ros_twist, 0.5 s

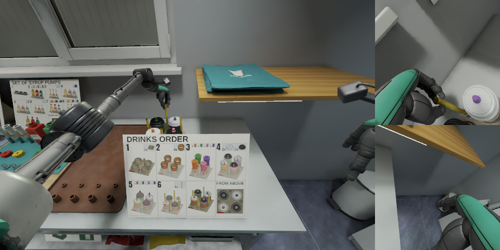R 426 -284 295, 0 0 -100, 89 -46 0, 96, tips 15 -12 123, 21 106 124, 4 106 125, -13 107 122, -28 104 102. L 731 330 198, 0 -1 -100, -99 14 0, 7, tips 15 -35 125, 24 -58 126, 7 -55 125, -10 -40 65, -21 -40 58. Base. Camera 124 24 554, 77 23 -59, 27 -96 -2

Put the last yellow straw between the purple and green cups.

right_twist: {linear: {x: 0.000, y: 0.000, z: 0.000}, angular: {x: 0.00, y: 0.00, z: 0.00}}
right_gripper: {position: 0.096}
right_thumb: {thumb_x: 0.000, thumb_y: 0.000, thumb_z: 0.000}
right_index: {index_x: 0.000, index_y: 0.000, index_z: 0.000}
right_middle: {middle_x: 0.000, middle_y: 0.000, middle_z: 0.000}
right_ring: {ring_x: 0.000, ring_y: 0.000, ring_z: 0.000}
right_little: {little_x: 0.000, little_y: 0.000, little_z: 0.000}
left_twist: {linear: {x: 0.000, y: -0.001, z: -0.013}, angular: {x: 0.00, y: 0.00, z: 0.00}}
left_gripper: {position: 0.005}
left_thumb: {thumb_x: 0.000, thumb_y: 0.000, thumb_z: 0.000}
left_index: {index_x: 0.000, index_y: 0.000, index_z: 0.000}
left_middle: {middle_x: 0.000, middle_y: 0.000, middle_z: 0.000}
left_ring: {ring_x: 0.000, ring_y: 0.000, ring_z: 0.000}
left_little: {little_x: 0.000, little_y: 0.000, little_z: 0.000}
cmd_vel: {linear: {x: 0.000, y: 0.000}, angular: {z: 0.000}}
